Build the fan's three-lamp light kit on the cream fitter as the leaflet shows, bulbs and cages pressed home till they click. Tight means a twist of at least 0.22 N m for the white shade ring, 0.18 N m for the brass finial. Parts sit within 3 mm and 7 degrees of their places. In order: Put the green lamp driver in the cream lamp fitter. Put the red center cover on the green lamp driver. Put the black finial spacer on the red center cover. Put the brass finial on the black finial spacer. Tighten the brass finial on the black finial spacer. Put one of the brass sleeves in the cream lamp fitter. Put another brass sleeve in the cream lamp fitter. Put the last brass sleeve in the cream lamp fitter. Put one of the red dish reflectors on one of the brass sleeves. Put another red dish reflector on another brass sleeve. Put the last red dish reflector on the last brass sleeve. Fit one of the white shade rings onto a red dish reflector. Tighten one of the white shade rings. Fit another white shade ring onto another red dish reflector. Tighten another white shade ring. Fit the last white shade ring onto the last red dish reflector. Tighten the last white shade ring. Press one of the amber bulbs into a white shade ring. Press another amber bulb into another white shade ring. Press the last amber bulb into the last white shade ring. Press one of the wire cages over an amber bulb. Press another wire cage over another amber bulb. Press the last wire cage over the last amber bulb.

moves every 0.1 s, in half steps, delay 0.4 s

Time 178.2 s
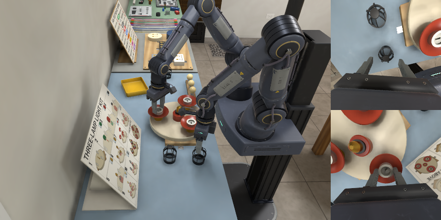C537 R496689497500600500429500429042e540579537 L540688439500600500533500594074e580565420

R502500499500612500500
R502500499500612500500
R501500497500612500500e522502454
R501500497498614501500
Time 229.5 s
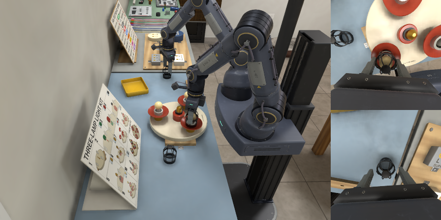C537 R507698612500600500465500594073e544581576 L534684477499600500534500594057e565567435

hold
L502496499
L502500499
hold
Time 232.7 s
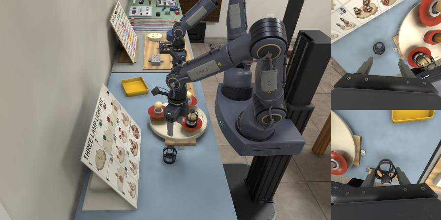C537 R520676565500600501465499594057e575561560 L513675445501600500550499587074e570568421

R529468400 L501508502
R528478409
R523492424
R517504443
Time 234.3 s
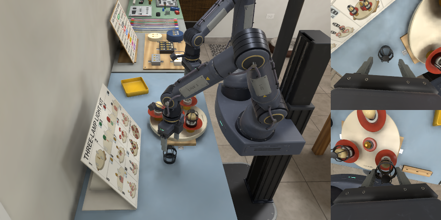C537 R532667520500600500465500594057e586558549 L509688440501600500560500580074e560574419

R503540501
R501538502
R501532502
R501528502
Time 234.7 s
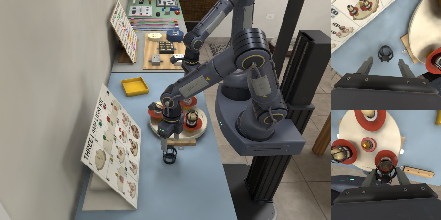C537 R532671519500600500465500594057e583559546 L509688440500600500560500580074e560574419

R503526501
R503526501
R503522501
R503518501
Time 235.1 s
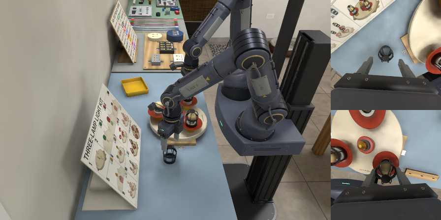C537 R532679520500600500465500594057e578560540 L509688440500600500560500580074e560574419

R503518501
R502520499
hold
R503518501
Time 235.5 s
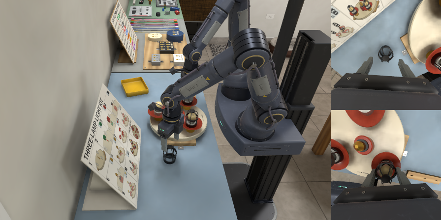C537 R532684520500600500465500594057e574561537 L509688440500600500560500580074e560574419

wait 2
R503510501 L502518499
R503502501e502502492 L502540499
R503498501 L502558499
R503494501 L502560499
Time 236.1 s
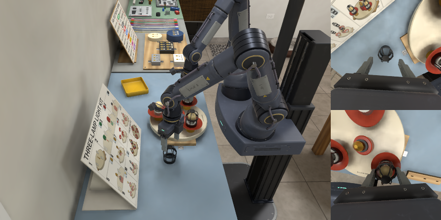C537 R532685520500600500465500594057e573561536 L509688440500600500560500580074e560574419

L503546501
L503524501499500503500
L503508501
hold
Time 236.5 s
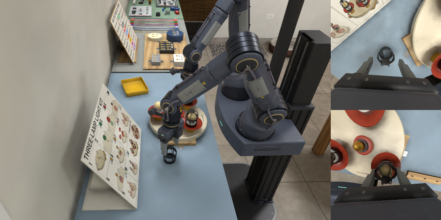C537 R532685520500600500465500594057e574562536 L509696440501600500560500580074e555577419

hold
hold
R502496499
R502500499
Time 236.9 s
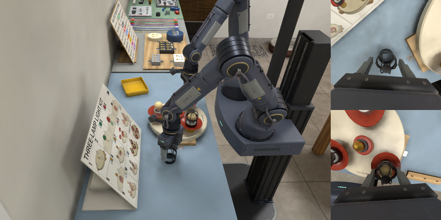C537 R532685520500600500465500594057e574562536 L509702440500600500560500580074e551580420

hold
hold
R503500501500500500515 L501498502500500500471
hold
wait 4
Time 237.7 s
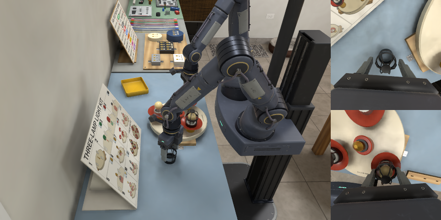C537 R532685520500600500465500594057e574562536 L509702440500600500560500580074e551580420

R501496502 L502496499
R501478502 L503478501
R501454502 L501454504
R499426503 L496432522
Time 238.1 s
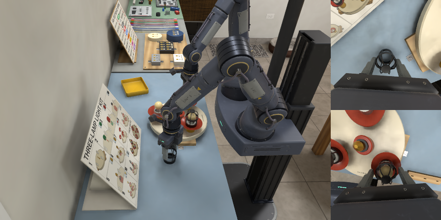C537 R532685519500600500465500594072e574562536 L509702440500600500560500580057e551580420

R497414509 L492422542
R480418535 L486422565
R468436563 L483430579
R465464587 L481438586
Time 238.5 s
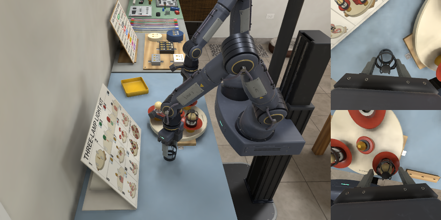C537 R532678520500600500465500594072e578560539 L509696440500600500560500580057e554578419

R473486598 L479442587
R488500603500508500500 L480444588
R505506603500516500500 L481446590
R522512596501520502500 L482446592
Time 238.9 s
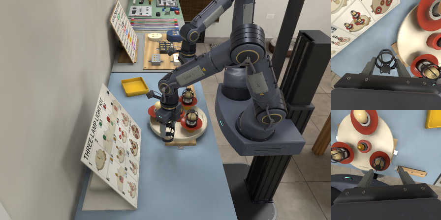C537 R527663528500600500465500594072e585559553 L506681454500600500560501580057e559573424

R532514587503520501500 L481450590
R537514572502522499500 L480456591
R534514554500522500500 L480468584
R525516534501522502500 L483490572
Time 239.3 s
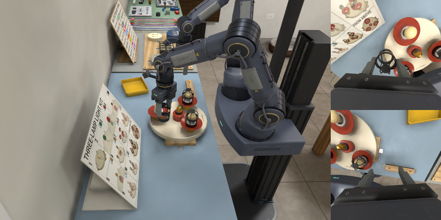C537 R526663550500600499472501596072e587560565 L502670473500600500560500580057e557572431

R517514518503518501500 L490512553
R509508506502512499500 L495524528
L498522508
L501514502
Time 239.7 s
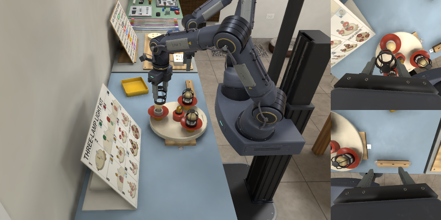C537 R532667564500600499487501599072e595564580 L497661491500600500560500580057e552573441

hold
hold
hold
R502498499
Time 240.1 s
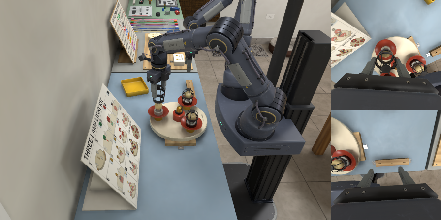C537 R534669565500600500495500600072e596565582 L496666497500600500560500580057e548576447

hold
L502498496
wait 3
L502502499
L502506499
L503514498
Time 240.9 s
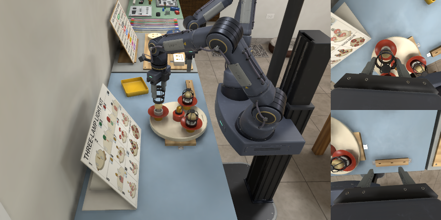C537 R534669565500600500495500600072e596565581 L496666497500600500560500580057e548576447

L503522498
L502532499
L502540499
L502540499
L502534499
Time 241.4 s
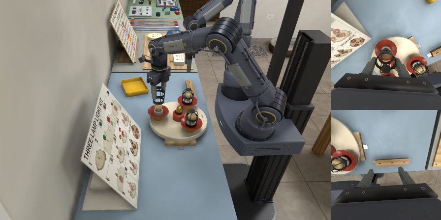C537 R534669565500600500494500600072e596565581 L496668497500600500560500580057e547577447

L502530499
L502528499
L503526498
L503526498
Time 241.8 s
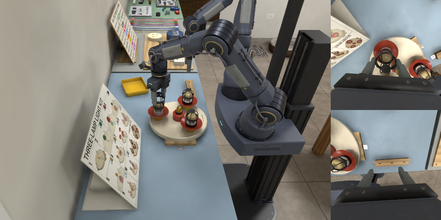C537 R534669565500600500494500600072e596565581 L496676497500600500560500580057e545579448

L502520499
L502516499
L502520499
L502522499
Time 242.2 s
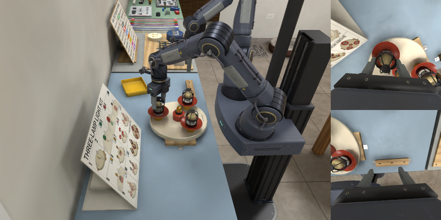C537 R534669565500600500494500600072e596565581 L496682497500600500560500580057e542581449

L503522498
hold
hold
L503510498
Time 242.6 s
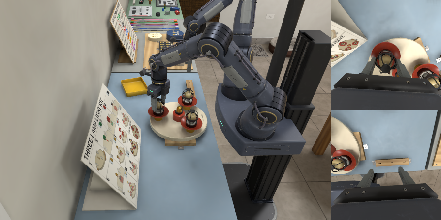C537 R534668565500600500494500600072e596565581 L496684497499600500560500580057e542582450

L503502498
L503496498
L503494498
L502492499
hold
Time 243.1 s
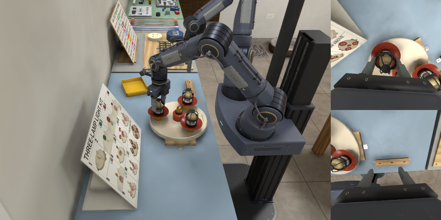C537 R534669565500600500495500600072e596565581 L496684497499600500560500580057e542582450

hold
L502496499
L502498499
hold
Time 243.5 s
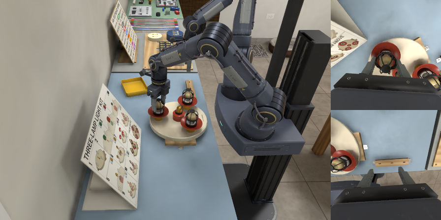C537 R534669565500600500494500600072e596565582 L496684497500600500560500580057e542582450

hold
L502500499500500500515
hold
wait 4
L503486498
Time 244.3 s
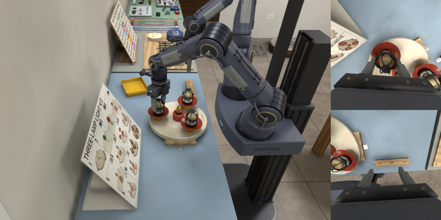C537 R534668565500600500494500600072e596565581 L496684497500600500560500580062e542582450

L503462498
L505432497
L508408490e532472473
L517408469500494500500
L531432435500484500500
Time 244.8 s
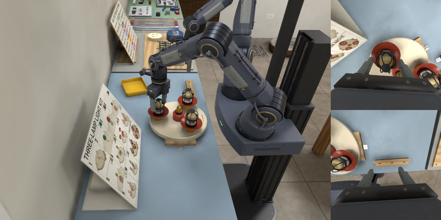C537 R534669565500600500494500600072e596565581 L496683497500600500560500580072e542581450

L547462410500476500500
L554486398500474500500
L553502396500472500500
L553510396500472500500
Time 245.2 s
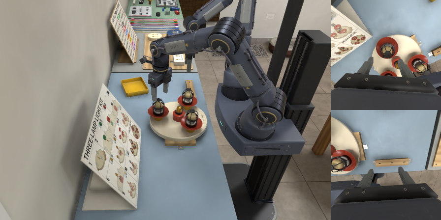C537 R534669565500600500494500600072e596565581 L498665493500600500558500582072e549575444

L554512398499472498500
L554514398499474498500
L554512398500472500500
L552512402500472500500
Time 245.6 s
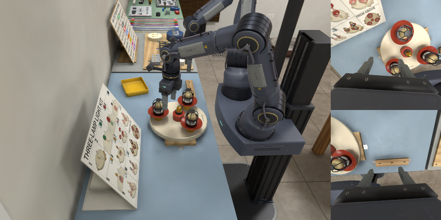C537 R534668565500600500495500600072e596565581 L509663471499600500541500591072e564568432

L549510411499472498500
L540510424499474498500
L531506443500474500500
L522504458500472500500
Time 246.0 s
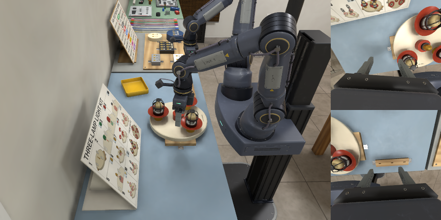C537 R534668565500600500495500600072e596565581 L519666450499600500521500598072e578565423

L515502475500478500500
hold
hold
hold
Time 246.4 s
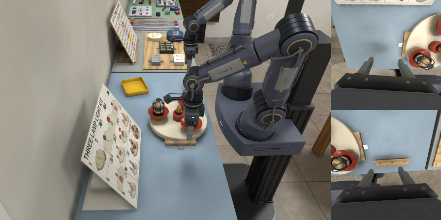C537 R534668565500600500495500600072e596565581 L527668436500600500502500600072e588564420

hold
hold
L501500502
hold
hold
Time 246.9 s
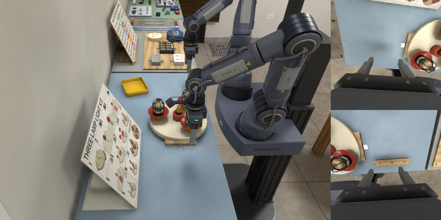C537 R534668565500600500494500600072e596565581 L528668434500600500495500600072e590564419

hold
hold
hold
hold
hold
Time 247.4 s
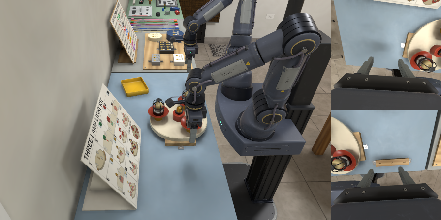C537 R534668565500600500494500600072e596565581 L528668434500600500495500600072e590564419

hold
hold
hold
hold
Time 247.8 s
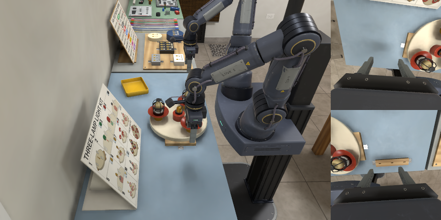C537 R534668565500600500494500600072e596565581 L528668434500600500495500600072e590564419

hold
hold
hold
hold
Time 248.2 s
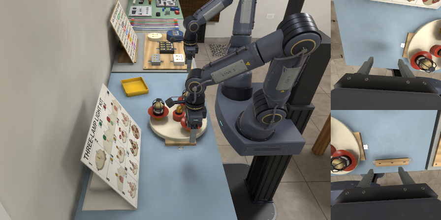C537 R534668565500600500494500600072e596565581 L528668434500600500495500600072e590564419

done
